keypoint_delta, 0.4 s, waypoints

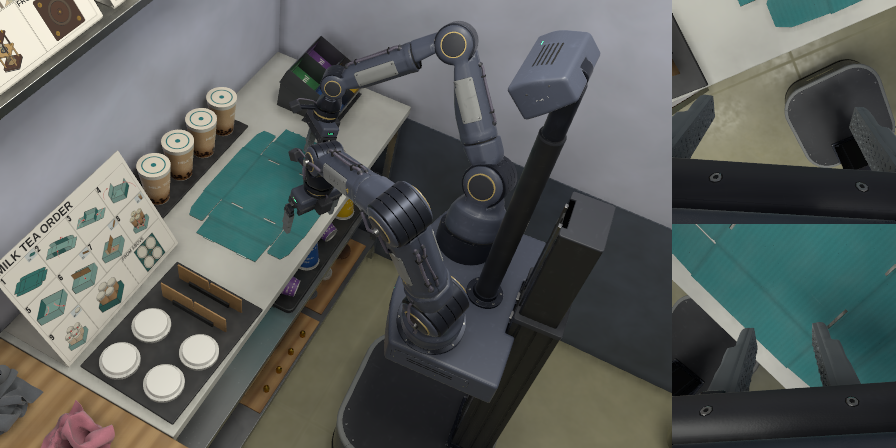R 59 1410 1393, -20 96 -18, -36 10 93, 44. L 53 1332 1106, -10 99 9, 83 4 56, 110. Base. Camera 1564, 7 77 63, 100 -9 0

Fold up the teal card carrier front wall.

R435565532516492482469486450 L524557538509503483476491555 B500500500
